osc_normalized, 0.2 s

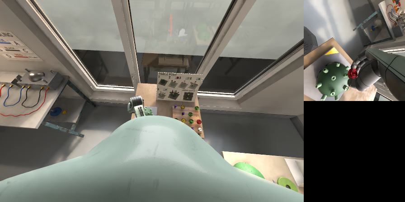R 457 140 122, 30 -39 -87, 2 91 -41, 35, tips 19 28 149, 31 82 150, 7 81 150, -14 52 68. Base. Camera 96 4 943, 49 3 -87, 6 -100 0

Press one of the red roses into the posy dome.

[0.000, -0.005, -0.001, 0.000, 0.014, 0.009, 0.38, 0.000, -0.008, -0.006, 0.006, 0.006, 0.000, 0.006, 0.006, 0.000, 0.000, 0.000, 0.000, 0.000, 0.000, 0.000]
